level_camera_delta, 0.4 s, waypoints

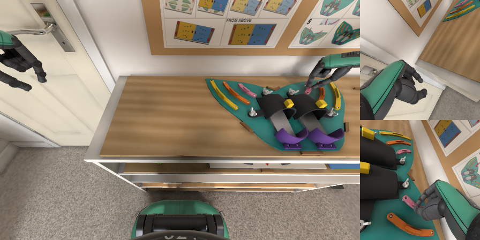R 506 336 397, -1 100 2, -81 -2 59, 0, tips 16 39 124, 17 55 125, 7 45 62, -10 43 56, -22 41 51. L -344 201 250, -1 100 0, -52 -1 -85, 8, tips 15 -30 124, 16 -63 126, 7 -44 74, -10 -40 66, -21 -39 60. Base. Head 0 43. Camera 386, 0 82 57, 100 0 0

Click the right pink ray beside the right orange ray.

R500508502500500499501t502510496i501491497m500500500r500500500l501499501 L500501499500500500499t500500500i500500500m500500498r500500500l500500499 B500500500 E500499
